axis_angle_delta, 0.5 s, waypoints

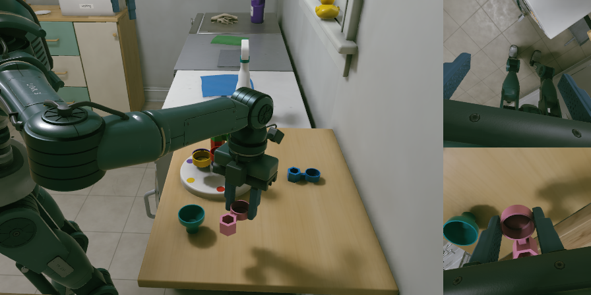R 326 -540 87, -11 -4 -99, 36 -93 0, 39. L 447 185 311, 0 0 -100, 0 -100 0, 110. Base. Camera -20 -937 573, 50 67 -55, 80 -60 0

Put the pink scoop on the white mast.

right position: 8.0 10.4 11.9; rotation: 0.00 0.00 -1.00 15.4; gripper: 2.9
left position: 0.0 0.0 0.0
base: 0.0 0.0 0.0
